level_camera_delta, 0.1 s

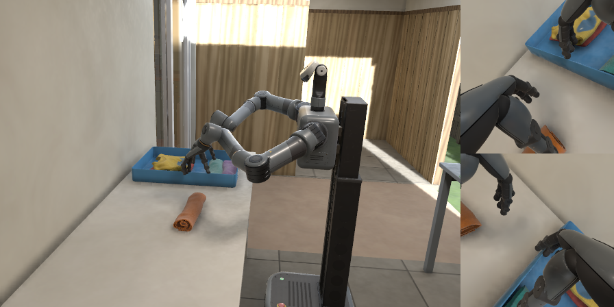R -119 652 1958, 13 99 -2, -98 13 -16, 91, tips 16 -7 123, 28 100 125, 6 101 125, -17 100 121. L -135 655 1790, 14 99 -1, 92 -14 -38, 91, tips 17 7 124, 28 -100 125, 6 -101 125, -17 -100 121. Base. Camera 1605, 1 30 95, 100 -3 0

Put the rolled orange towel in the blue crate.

R494501460500500505501t501499500i500499500m500500500r500501500 L494502460500500505501t500500500i500500500m500500500r500500500 B500500500
